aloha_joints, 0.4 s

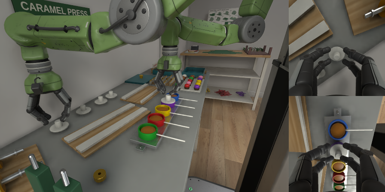R joints -35 -40 42 99 135 126 -10, 278 -62 71, 0 0 -100, -100 0 0, 31, tips 18 -24 146, 18 23 147, -18 15 142, -18 -16 143. L joints 7 15 26 53 142 115 0, 563 258 58, 0 0 -100, 71 71 0, 31, tips 18 23 147, 18 -24 146, -18 -23 147, -18 23 147. Torso joints 809. Base. Camera 117 515 298, 40 -83 -39, -91 -42 -3
[0.127, 0.260, 0.446, 0.925, 2.484, 2.000, 0.000, 0.25, 0.018, 0.023, 0.147, 0.018, -0.024, 0.146, -0.018, -0.023, 0.147, -0.018, 0.023, 0.147, -0.606, -0.704, 0.736, 1.731, 2.360, 2.200, -0.170, 0.25, 0.018, -0.024, 0.146, 0.018, 0.023, 0.147, -0.018, 0.015, 0.142, -0.018, -0.016, 0.143, 0.809, 0.000, 0.000, 0.000]

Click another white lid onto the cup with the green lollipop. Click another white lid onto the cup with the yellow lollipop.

[0.127, 0.260, 0.446, 0.925, 2.484, 1.999, 0.000, 0.25, 0.018, 0.023, 0.147, 0.018, -0.024, 0.146, -0.018, -0.023, 0.147, -0.018, 0.023, 0.147, -0.504, -0.447, 0.781, 1.492, 2.292, 2.309, -0.211, 0.25, 0.018, -0.024, 0.146, 0.018, 0.023, 0.147, -0.018, 0.023, 0.147, -0.018, -0.023, 0.147, 0.809, 0.000, 0.000, 0.000]
